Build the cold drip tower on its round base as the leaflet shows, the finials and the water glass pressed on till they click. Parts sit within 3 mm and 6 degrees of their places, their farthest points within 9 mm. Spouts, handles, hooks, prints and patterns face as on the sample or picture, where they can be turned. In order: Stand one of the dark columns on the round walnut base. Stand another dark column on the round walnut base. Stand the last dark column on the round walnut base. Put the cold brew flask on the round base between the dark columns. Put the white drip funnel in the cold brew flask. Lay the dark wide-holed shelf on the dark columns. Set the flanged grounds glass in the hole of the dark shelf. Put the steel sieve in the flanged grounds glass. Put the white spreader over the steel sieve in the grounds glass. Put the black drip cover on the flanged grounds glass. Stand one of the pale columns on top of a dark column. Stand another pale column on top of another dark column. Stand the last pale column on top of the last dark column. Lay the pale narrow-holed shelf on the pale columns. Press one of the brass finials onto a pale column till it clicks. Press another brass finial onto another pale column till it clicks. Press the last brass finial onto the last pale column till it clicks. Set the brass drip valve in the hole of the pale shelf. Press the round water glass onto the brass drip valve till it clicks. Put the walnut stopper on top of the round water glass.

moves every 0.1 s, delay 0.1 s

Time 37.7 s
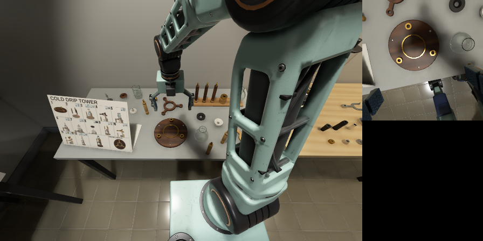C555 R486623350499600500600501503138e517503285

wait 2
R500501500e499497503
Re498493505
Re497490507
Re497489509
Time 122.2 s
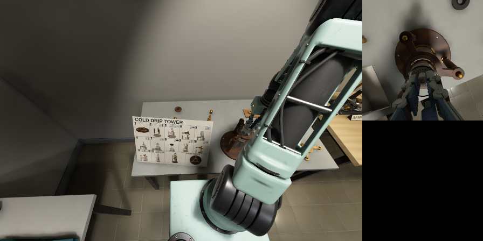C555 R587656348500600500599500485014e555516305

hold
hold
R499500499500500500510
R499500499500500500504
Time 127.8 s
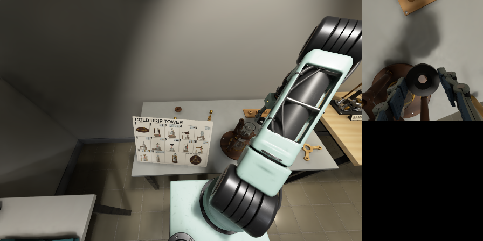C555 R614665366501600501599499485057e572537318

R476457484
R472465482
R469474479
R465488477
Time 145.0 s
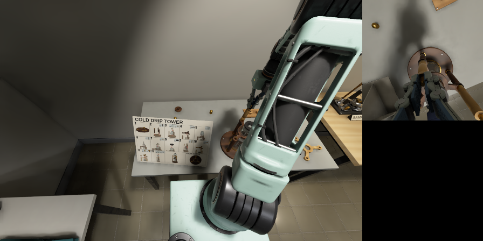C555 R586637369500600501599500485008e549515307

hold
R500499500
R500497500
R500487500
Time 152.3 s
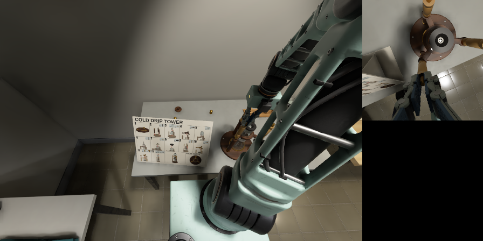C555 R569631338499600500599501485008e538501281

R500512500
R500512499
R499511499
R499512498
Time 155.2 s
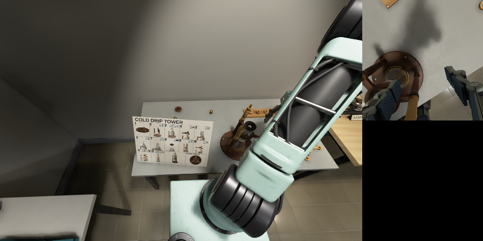C555 R622655352499600499594501467083e571527309

R541538491501504499500
R540538491501504499500
R540538491500504499500
R540538491500504499500
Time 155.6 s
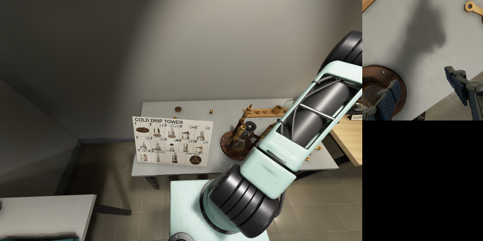C555 R640671348499600500592501461083e585543312

R540538490501504499500
R539537489501504499500
R540537488500504499500
R537535490500503499500
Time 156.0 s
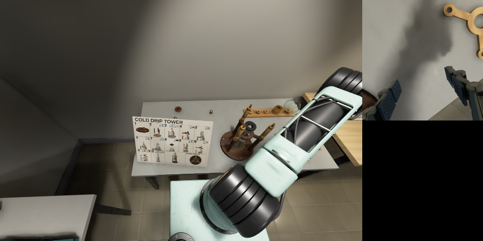C555 R657688343499600500590501456083e597563311

R529528492501503499500
R520519493
R510509497
R503503500
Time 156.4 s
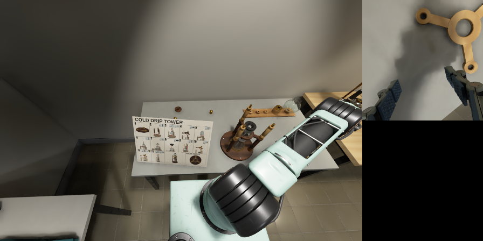C555 R670700339499600500588501452083e604583306

hold
hold
hold
B500496500
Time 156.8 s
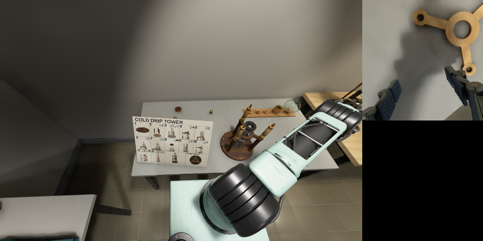C555 R671701339500600500588500452083e605583306

B500489500
B500481500
B500475500
B501470499
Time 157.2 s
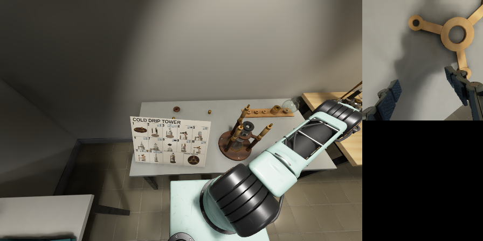C555 R671701339500600500588500452083e605583306

B501468499
B500469500
B500471500
B500476499
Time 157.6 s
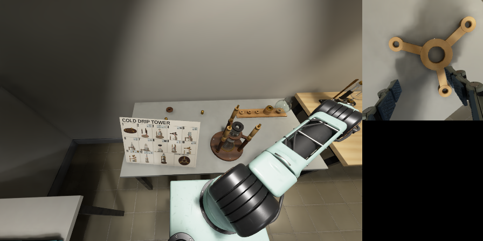C555 R671701339500600500588500452083e604583306

B500482499
B500489500
B500495500
hold
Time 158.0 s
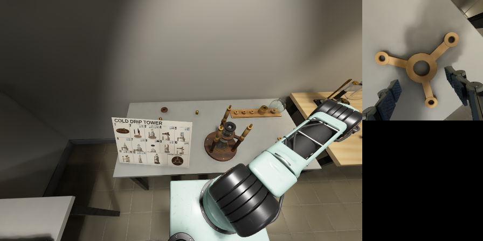C555 R671701339500600500588500452083e604583306

hold
R500509502
R501518504
R501520503
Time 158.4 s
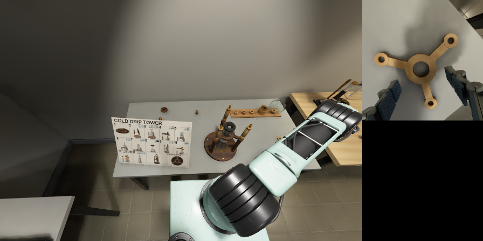C555 R671702340500600500588500452083e605585306

R501515501
R500508500
R500503500
hold
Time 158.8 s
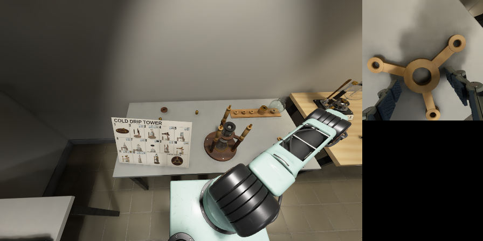C555 R671709340500600500588500452083e605593306

R500500500500500500468
hold
hold
hold
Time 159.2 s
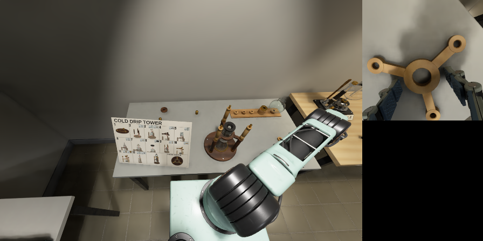C555 R671709340500600500588500452075e605593306

hold
hold
R500499500
R500496500
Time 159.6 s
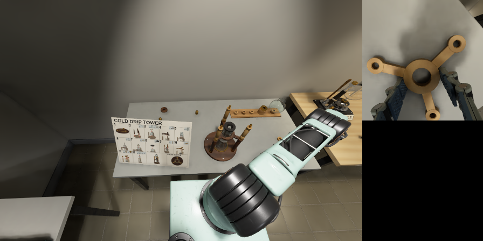C555 R671709340500600500588500452062e605593306

R498490500500501500500
R488479501500502500500
R478469502500503500500
R469462502500504500500
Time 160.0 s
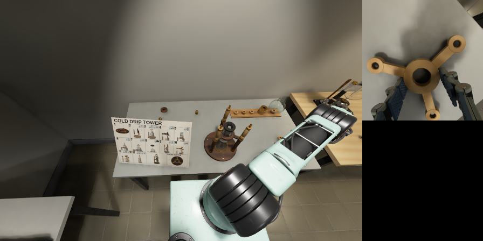C555 R669705340500600500587500451061e604585307

R464461501500505500500
R462461501499505501500
R462460501499505501500
R462460502499505501500
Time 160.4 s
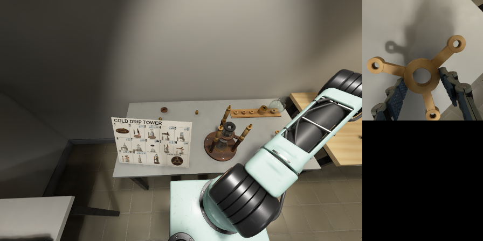C555 R654688341501600501584499445061e595558311

R462460502499505502500
R462460502500506502500
R462460502500506501500
R462460502499505501500
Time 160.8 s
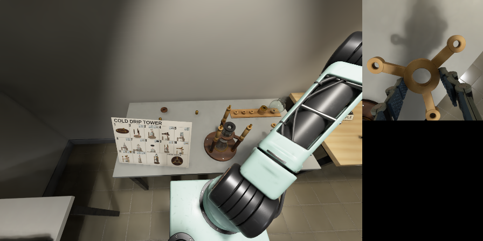C555 R638670342501600501579500438061e582538310

R462460502499505501500
R462460502499505501500
R463460501499505501500
R463461502499505501500
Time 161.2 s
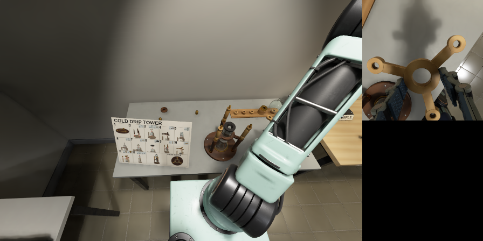C555 R621652343501600501574500432061e567522306

R463461502499505501500
R463461502499505501500
R461463502500505501500
R455473502500506501500
